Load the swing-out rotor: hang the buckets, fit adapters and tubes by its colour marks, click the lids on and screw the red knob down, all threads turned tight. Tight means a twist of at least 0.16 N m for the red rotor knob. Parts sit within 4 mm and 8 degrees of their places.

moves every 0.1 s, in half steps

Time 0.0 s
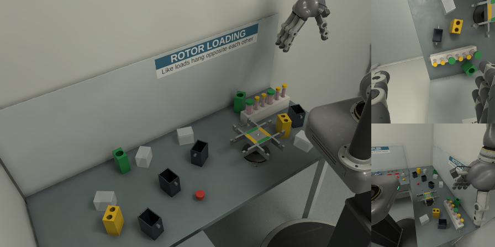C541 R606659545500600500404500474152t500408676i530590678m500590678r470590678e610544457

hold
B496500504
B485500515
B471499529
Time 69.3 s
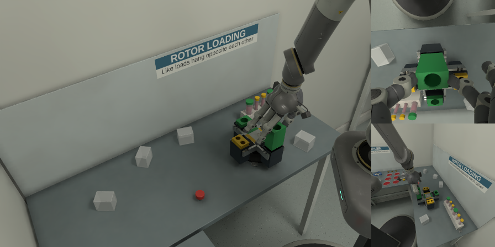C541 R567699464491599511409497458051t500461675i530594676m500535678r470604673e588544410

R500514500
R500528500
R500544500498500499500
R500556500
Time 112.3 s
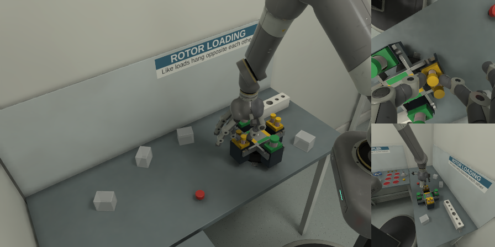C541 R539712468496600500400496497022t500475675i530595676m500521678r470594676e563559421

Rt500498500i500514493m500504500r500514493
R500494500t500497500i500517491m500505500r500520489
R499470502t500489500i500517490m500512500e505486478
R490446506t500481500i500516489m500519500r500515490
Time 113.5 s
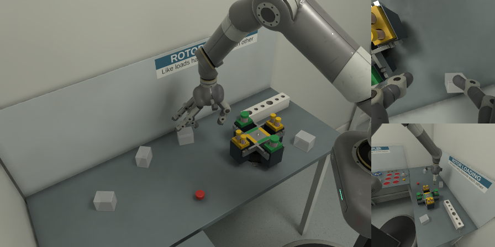C541 R506713491497600499401497485072t500451676i530622660m500547678r470625657e546578429

R409550562502490501500e454598539
R414548558501492503500e463598539
R430540548501494503500
R450530534
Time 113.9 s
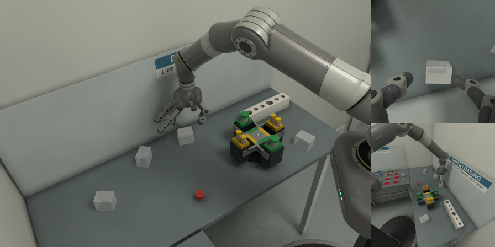C541 R487723503498600498402498479072t500451676i530622660m500547678r470625657e537600437

R473516517
R493504505503500504500
hold
hold
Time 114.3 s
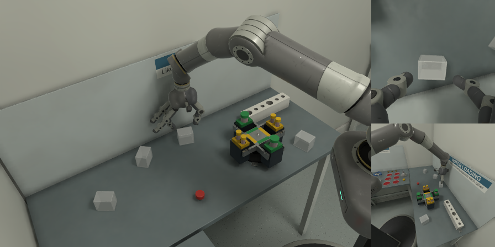C541 R484725505497600499402497479072t500451676i530622660m500547678r470625657e537604439

R499518502
R499536502
R502546501500502500500
R502544501t500504500i500503497m500496500
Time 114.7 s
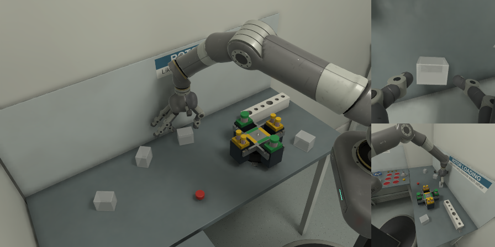C541 R484732506497600499402497479072t500451676i530622660m500547678r470625657e536608440

R502536501t500505500m500495500
R500524500m500495500
R500514500t500505500m500495500
Rt500505500m500495500
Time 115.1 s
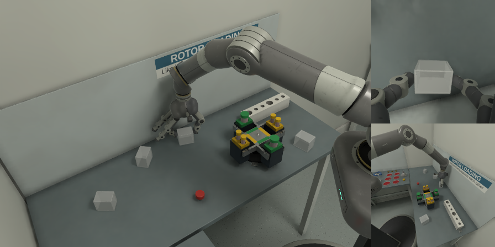C541 R484738506497600499402497480064t500455676i530621660m500543678r470625657e535612441

Rt500505500m500495500
Ri500503497m500493499r500499501
Rt500513497i500500499m500478495r500495504
Rt500522494i500497503m500465489r500493506
R500496500t500525494i500494505m500463488r500493506
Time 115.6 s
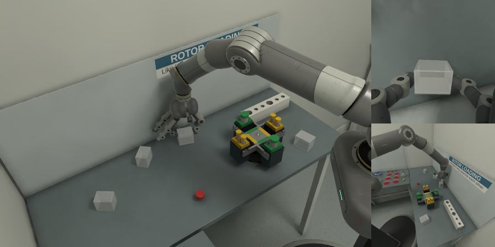C541 R484738506497600499402496480058t500458676i530617663m500539678r470621660e535612441

R500474500t500526493i500494505m500462487r500492506
R503448499i500493505r500492506
R510418499500496500500r500492506
R524402497500492500500i500496503r500492505
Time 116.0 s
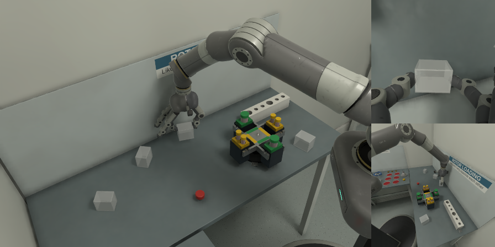C541 R485727506496600499402496478057t500459675i530610668m500539678r470612667e537604440

R548402496500488500500i500496503r500492505
R574412495498486499500
R592428494498484499500i500499501r500494504e549414486
R602446492498482499500
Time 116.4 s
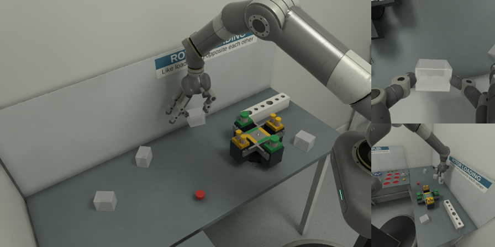C541 R500708505496600499405496468057t500459675i530607671m500539678r470604672e547583436

R608454490499482497500
R612454491499482497500r500500499
R610454490498484499500
R610456491498484499500r500501499
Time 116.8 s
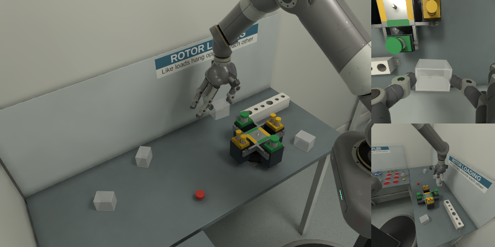C541 R524697502496600499411496456057t500459675i530606671m500539678r470601674e561567434

R607464492499486497500r500496502
R598476492499488497500
R566504495
R532530499
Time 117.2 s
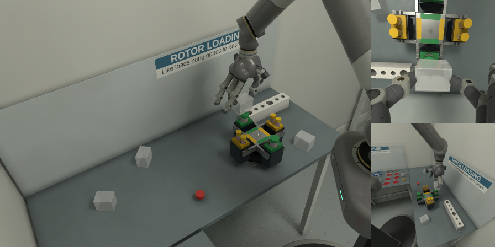C541 R543692501496600499415496448057t500459675i530606671m500539678r470598675e573559432

R509526500r500498501e488512509
R501510498
hold
hold
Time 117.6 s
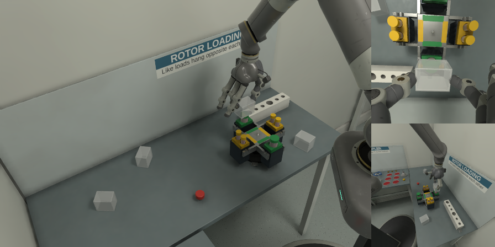C541 R545696500497600498415496448057t500459675i530606671m500539678r470596676e571560433

R501514503498498499500
R501528503497498496500
R502538501
R500542500
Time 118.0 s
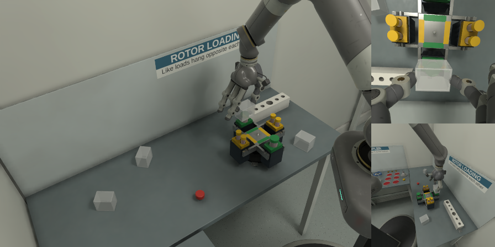C541 R545702501499600497415497447057t500459675i530606671m500539678r470596676e569564436

R501536498
R500530500
R498522499
R500516500
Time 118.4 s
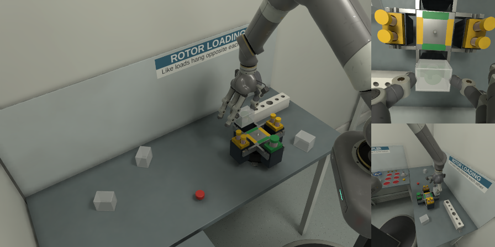C541 R545709501499600497415497447057t500459675i530606671m500539678r470596676e567567439

R501512498
R501516498
R500520500
R501520498
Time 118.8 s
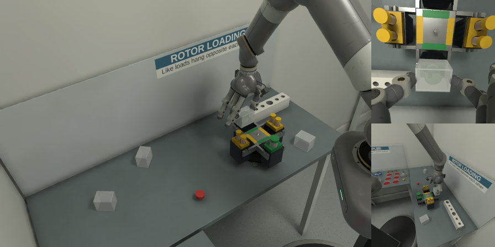C541 R545709501498600498415497447057t500459675i530606671m500540677r470596676e567567440

hold
hold
hold
R501510498
R501502498t500518496i500501499m500470493
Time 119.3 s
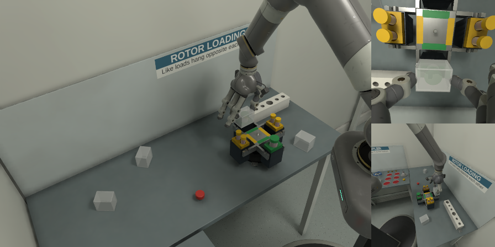C541 R545709501498600497415497447057t500460675i530606671m500540677r470596676e567567440

R501500498t500506499m500490499
Rt500499500i500501500m500501500
Rt500498500m500502500
Rt500497500m500503500
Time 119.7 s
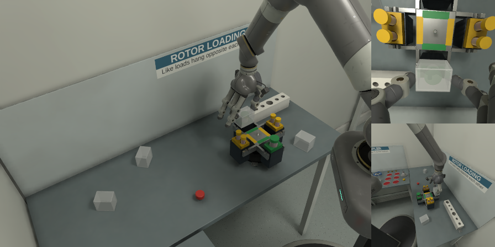C541 R545709501498600497415497447061t500457675i530605672m500542678r470596676e568567440

Rt500497500m500503500
Rt500497500i500499501m500503500
Rt500497500i500500501m500502500r500502499
Ri500509494r500515492
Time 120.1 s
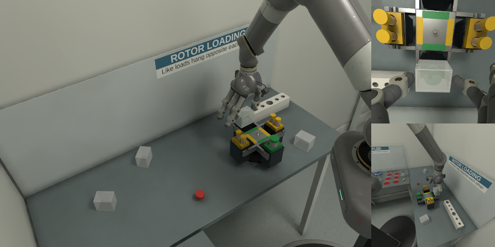C541 R545709501498600497415497447067t500455675i530606671m500545678r470596676e567567440

Ri500513490r500520487
R500494500i500510492r500520487
R500470500t500499501i500507494r500515489
R503440499500506500500t500504501i500509492m500496501r500511491
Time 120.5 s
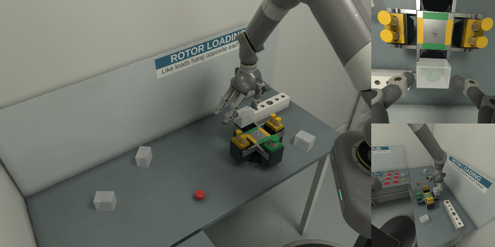C541 R545705501498600497415497448068t500453675i530618663m500545678r470621661e568566438

R514416496500528500500t500505501m500495501
R529412493500554500500t500505500m500495500
R548446492500572500500t500501500m500499500e514468458
R560486490497580501500t500507499i500498502m500490498r500502498e505484473
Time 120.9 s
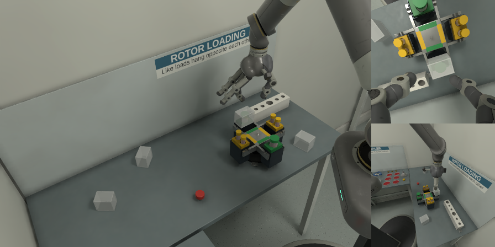C541 R553690499497600499401496490060t500457676i530624657m500540678r470621660e573557428

R563514489498584499500t500502500i500501500m500498500r500504497
R563528489500586500500t500508499i500497503m500488498r500502498
R560532487500584500500t500499500i500501499m500502501r500504496
R561534488501584498500t500499500r500502498
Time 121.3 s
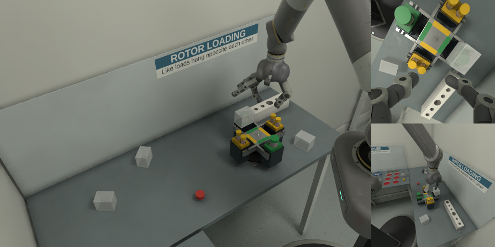C541 R565695497496600500411496546047t500462675i530623658m500532677r470623659e573556427

R559534489501584498500
R557532488500584500500m500503500e476516507
R559532489500584500500e474520511
R559534489501584498500
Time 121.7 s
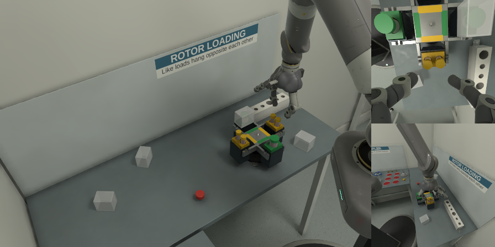C541 R578703495497600503458496591054t500460676i530625657m500538678r470625657e568560428

R560534490499584497500
R560532490498584499500
R559532489500584500500
R559534489501584498500
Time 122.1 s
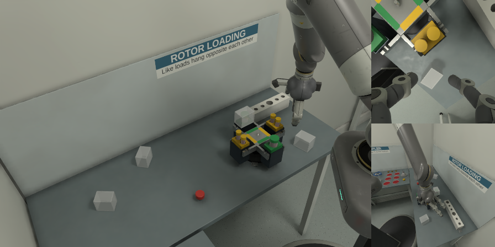C541 R594711492500600503531497595054t500460676i530625657m500538678r470625657e563565433

R561542488501580498500
R563550489501574498500e482550545
R546556491500550500500e488550548
R523554495500524500500e496542541
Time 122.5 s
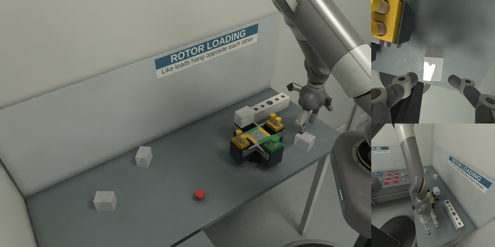C541 R605723490502600502571497570054t500460676i530625657m500538678r470625657e559576443

R508532498501508498500
R503510499
hold
R500498500500500500500
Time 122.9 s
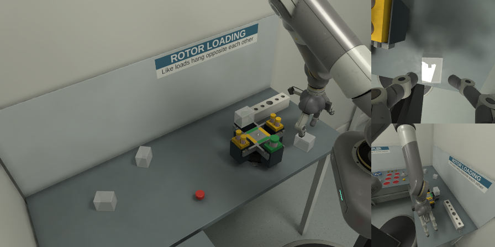C541 R606725490503600502572497569054t500460676i530625657m500538678r470625657e559579445

hold
hold
R498518499500498500500
R500536500
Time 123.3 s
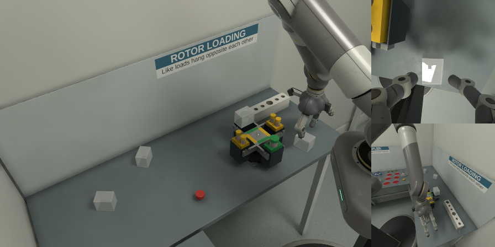C541 R605728490502600502572497569054t500460676i530625657m500538678r470625657e559580446

R500544500
R501544498t500504500m500496500
R501536498m500495500
R500524500t500504500
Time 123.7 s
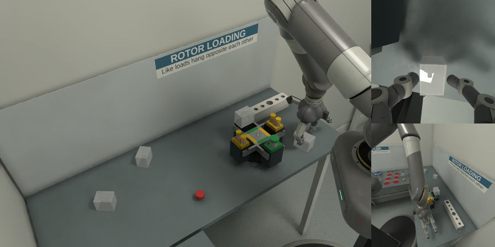C541 R606736489503600502572497569050t500462676i530625657m500536678r470625657e559586452

R500512500t500504500m500495500
R500504500500498500500t500504500m500495500
Rt500504500m500495500
Rm500495499
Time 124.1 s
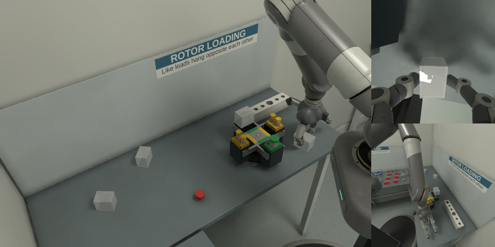C541 R606738489502600502571497570043t500465676i530625657m500532678r470625657e560587453

Rt500512497i500495505m500481494r500495505
Rt500521494i500493506m500468488r500493506
Rt500524492i500493506m500465486r500493506
Rt500525492i500492506m500464486r500492506
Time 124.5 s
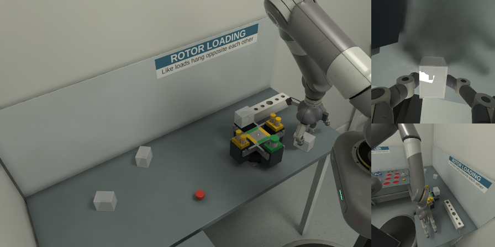C541 R606738490502600502571497570039t500467676i530618662m500530677r470618663e560587453

R500494500i500492506r500492506
R500472500i500492506r500492506
R500442500500502500500i500492505r500492505
R500410500500506500500i500492505r500492505
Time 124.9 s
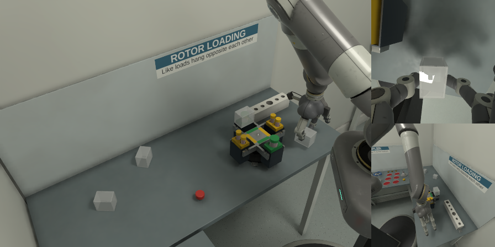C541 R606731490502600502572497570039t500467676i530610668m500530678r470610669e560583449

R498388499500508500500i500492505r500493504
R488380500500512500500i500492505r500492504
R473382503500516500500e481448410
R442402507498516499500r500494503
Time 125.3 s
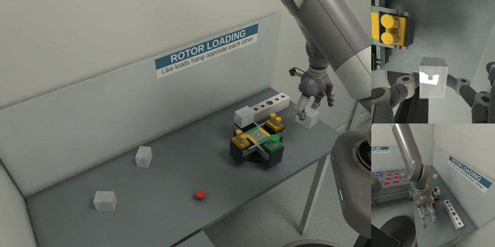C541 R603706490502600503578496563039t500467676i530601674m500530678r470601674e558568431

R409428512498514499500r500494503
R389454515498514499500
R388476514498512499500
R415500510498508499500
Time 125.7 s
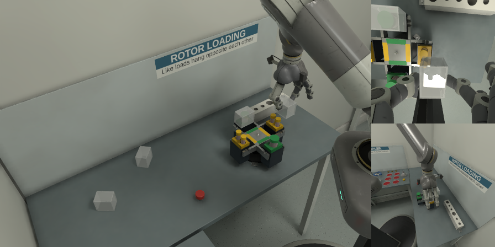C541 R581694493503600502584496554039t500467676i530600675m500530678r470595676e549568416

R446514507
R476512503
R493504501
hold
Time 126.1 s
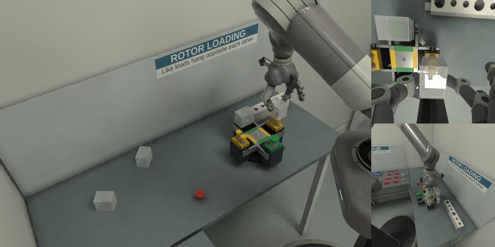C541 R574696493503600502585496553039t500467676i530600675m500530678r470595676e545571415

hold
R502502501499500502500
R501506503
R501518503
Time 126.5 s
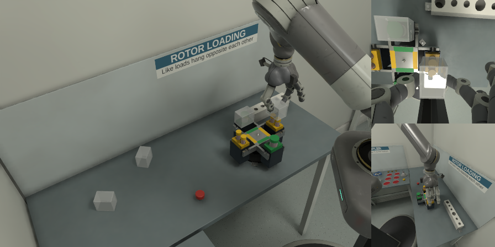C541 R574697494503600501585497553039t500467676i530600675m500530678r470595676e545571416

R502532501
R500542500
R500546500
R500542500e486526517
